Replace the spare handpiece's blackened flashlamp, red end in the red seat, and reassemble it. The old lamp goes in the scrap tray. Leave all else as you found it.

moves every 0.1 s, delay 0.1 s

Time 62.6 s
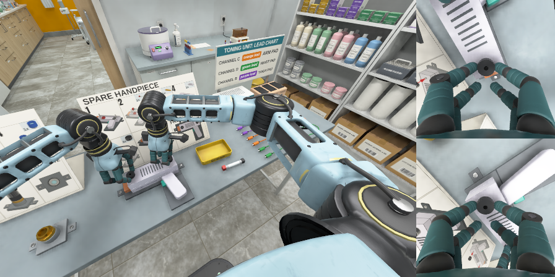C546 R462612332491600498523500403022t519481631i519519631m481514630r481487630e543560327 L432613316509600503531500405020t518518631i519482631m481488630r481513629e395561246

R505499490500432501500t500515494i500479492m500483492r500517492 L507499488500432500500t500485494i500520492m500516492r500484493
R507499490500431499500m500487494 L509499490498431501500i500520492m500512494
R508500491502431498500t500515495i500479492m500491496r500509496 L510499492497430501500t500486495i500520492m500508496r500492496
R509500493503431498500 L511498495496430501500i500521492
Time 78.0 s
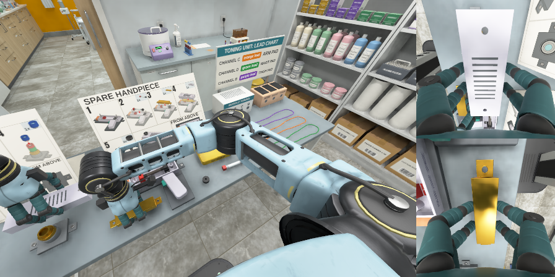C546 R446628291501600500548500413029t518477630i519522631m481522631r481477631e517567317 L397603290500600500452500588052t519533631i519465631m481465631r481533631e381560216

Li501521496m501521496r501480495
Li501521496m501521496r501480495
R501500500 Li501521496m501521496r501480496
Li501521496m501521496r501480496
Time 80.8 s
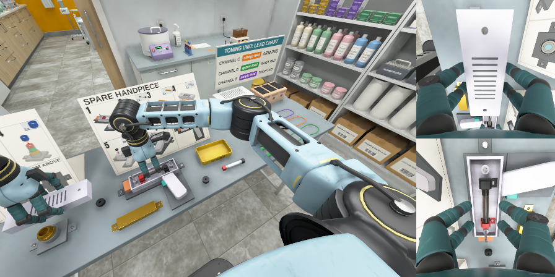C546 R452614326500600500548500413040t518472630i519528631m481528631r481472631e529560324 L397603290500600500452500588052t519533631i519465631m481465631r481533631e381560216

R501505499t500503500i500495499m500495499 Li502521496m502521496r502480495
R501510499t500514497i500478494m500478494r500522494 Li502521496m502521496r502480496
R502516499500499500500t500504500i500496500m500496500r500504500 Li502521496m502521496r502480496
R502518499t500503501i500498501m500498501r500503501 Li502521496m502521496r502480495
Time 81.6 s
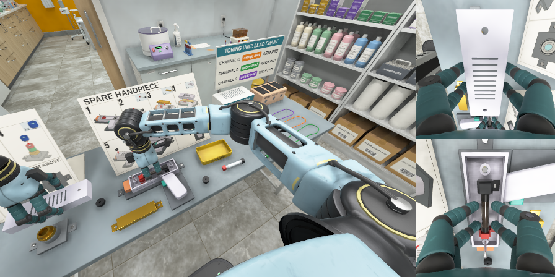C546 R452622325500600500549500413008t519487629i519511629m481511629r481488629e528563323 L397603290500600500452500588052t519533631i519465631m481465631r481533631e381560216

Rt500495502i500508503m500508503r500493503 Li502521496m502521495r502480495
Ri500508502m500508502r500492502 Li502521496m502521496r502480496
Rt500494502i500511503m500511503r500491503 Li502521496m502521496r502480495
Ri500506502m500506502 Li502521496m502521496r502480495
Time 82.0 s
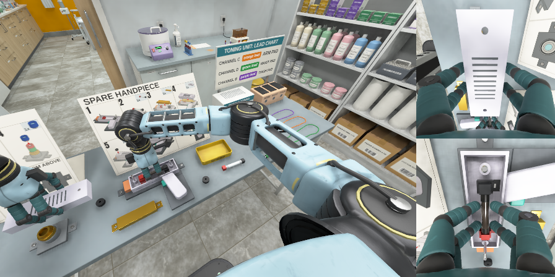C546 R452622325500600500549500413019t518482631i519518631m481517631r481482631e529563323 L397603290500600500452500588052t519533631i519465631m481465631r481533631e381560216

Rt500499500i500501500m500502500r500499500 Li502521496m502521496r502480495
Rt500505500i500496500m500496500r500505500 Li502521496m502521496r502480495
Li502521496m502521496r502480495
Rt500505500i500496500r500505500 Li502521496m502521496r502480496
Rt500505500i500496500m500496500r500505500 Li502521496m502521496r502480496
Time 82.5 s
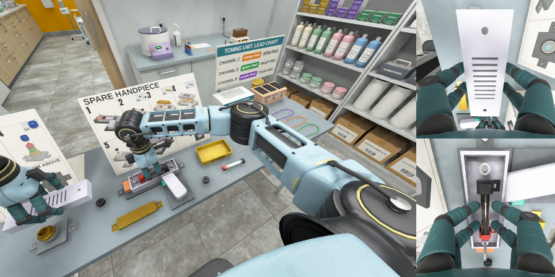C546 R452622325500600500549500413013t518486631i519515631m481515631r481485631e529563323 L397603290500600500452500588052t519533631i519465631m481465631r481533631e381560216

Rt500501500i500496500m500496500r500506500 Li502521496m502521496r502480495
Ri500496501m500496501r500501500 Li502521496m502521496r502480495
Rt500503499i500497499m500498499r500504498 Li502521496m502521496r502480495
Rt500508497i500492496m500492496r500510495 Li502521496m502521496r502480495
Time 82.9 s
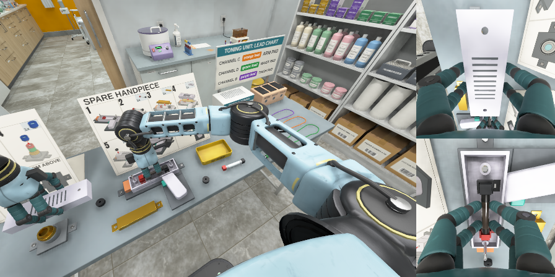C546 R452622325500600500549500413010t518487631i519513632m481512631r481486632e528563323 L397603290500600500452500588052t519533631i519465631m481465631r481533631e380560216

Rt500512495i500486493m500487493r500517492 Li502521496m502521496r502480495
Rt500512495i500485493m500485493r500518492 Li502521496m502521496r502480495
R502498499 Lt499488498i502521496m502521496r502480495
R502489499i500485493r500516493 Li502521496m502521496r502480496
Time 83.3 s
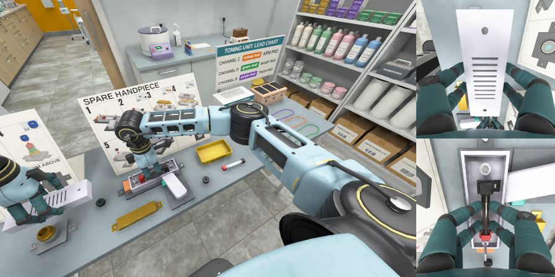C546 R452622325500600500549500413007t518489631i519512631m481512630r481488631e529563323 L397603290500600500452500588052t518533631i519465631m481465631r481533631e381560216

R502478499 Li502521496m502521496r502480496
R502466500 Li502520496m502521495r502480495
R505460501 Li502520496m502521495r502480495
R517465508500501500500 Li502520496m502521495r502480495
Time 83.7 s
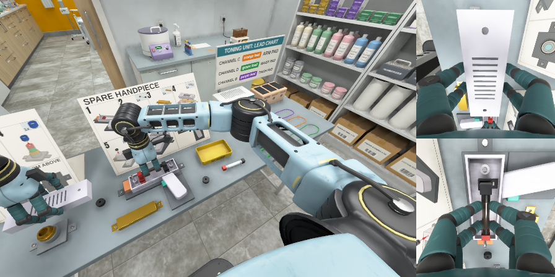C546 R452613325500600500549500413007t518489631i519512631m481512630r481488631e529559324 L397603290500600500452500588052t518533631i519465631m481465631r481533631e381560216

R532475516500502500500 Li502521496m502521496r502480496
R549489525500503500500 Li502521496m502521496r502480496
R562499531499504500500 Li502521496m502521496r502480496
R569508535499504500500 Li502520496m502521496r502480495
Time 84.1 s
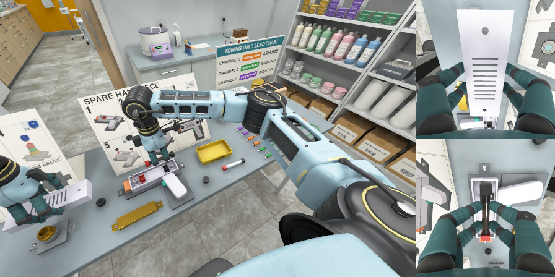C546 R466607332499600500547500412007t518489631i519512631m481512630r481488631e543557327 L397603290500600500452500588052t518533631i519465631m481465631r481533631e381560216

R571513535499504499500 Li502520496m502521496r502480495
R570517535500504499500 Li502520496m502521496r502480495
R569519535500504499500 Li502521496m502521496r502480496
R566520533500504499500 Li502521496m502521496r502480496
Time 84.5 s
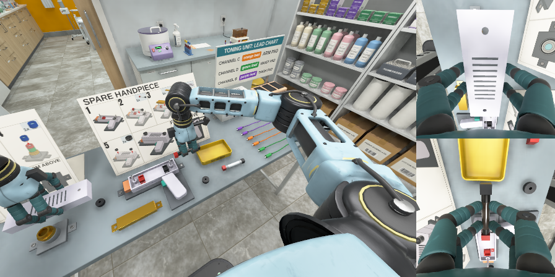C546 R488612344499600500542500409007t518489631i519512631m481512630r481488631e564559327 L397603290500600500452500588052t518533631i519465631m481465631r481533631e380560216

R561518530500503499500 Li502521496m502521496r502480496
R549515523 Li502520496m502521496r502480495
R536511517 Li502520496m502521496r502480495
R520506509500501499500 Li502520496m502521496r502480495
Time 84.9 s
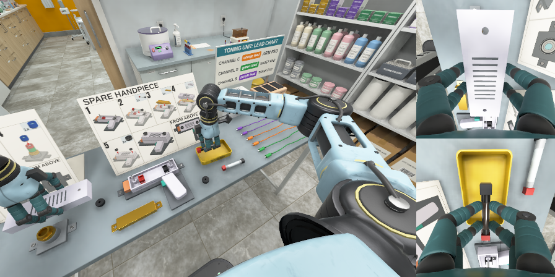C546 R506618353500600499540500408007t518489631i519512631m481512630r481488631e577560322 L397603290500600500452500588052t518533631i519465631m481465631r481533631e380560216

Li502521496m502521496r502480496
Li502521496m502521496r502480496
Li502521496m502521496r502480496
Li502520496m502521496r502480495
Li502520496m502521496r502480495
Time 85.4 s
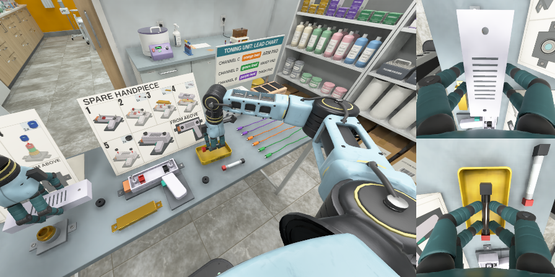C546 R508619354500600499539499408007t518489631i519512631m481512630r481488631e578560322 L397603290500600500452500588052t518533631i519465631m481465631r481533631e380560216

R501503499 Li502520496m502521496r502480495
R502509499501499500500 Li502521496m502521496r502480496
R502516499 Li502521496m502521496r502480496
R502521499 Li502521496m502521496r502480496
R501521499 Li502520496m502521496r502480495
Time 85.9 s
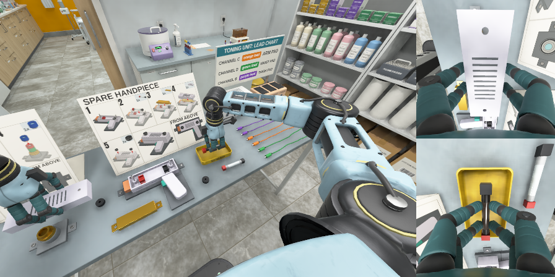C546 R509622354501600500540500408007t518489631i519512631m481512630r481488631e578561322 L397603290500600500452500588052t518533631i519465631m481465631r481533631e380560216

R500518499 Li502520496m502521496r502480495
R500512499 Li502520496m502521496r502480495
Li502521496m502521496r502480495
Li502521496m502521496r502480496
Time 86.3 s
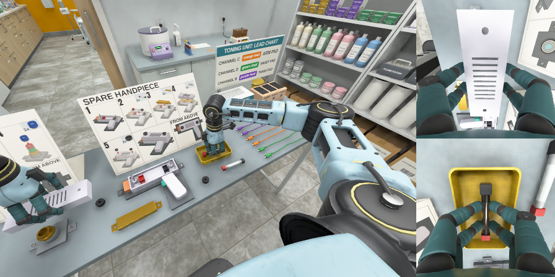C546 R509628354501600500540500408007t518489631i519512631m481512630r481488631e577563322 L397603290500600500452500588052t518533631i519465631m481465631r481533631e380560216

Li502521496m502521496r502480496
Li502521496m502521496r502480495
Li502520496m502521496r502480495
Rt500507497i500488494m500489495r500512495 Li502520496m502521496r502480495
Rt500503499i500496498m500496498r500504498 Li502521496m502521496r502480495
R501498499500500501500t500499500i500501500m500501500r500499500 Li502521496m502521496r502480496
R501496499t500497500i500503500m500503500r500497500 Li502521496m502521496r502480496
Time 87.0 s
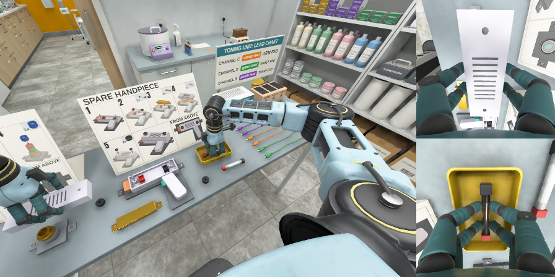C546 R509628354500600500540500408010t518488631i519514631m481513631r481487631e578563322 L397603290500600500452500588052t518533631i519465631m481465631r481533631e380560216

R500494499t500496500i500503500m500503500r500496500 Li502521496m502521496r502480495
R500485499 Li502520496m502521496r502480495
R501475499t500498500 Li502520496m502521496r501480495
R504462496m500501500e505484500 Li501521496m501521496r501480495
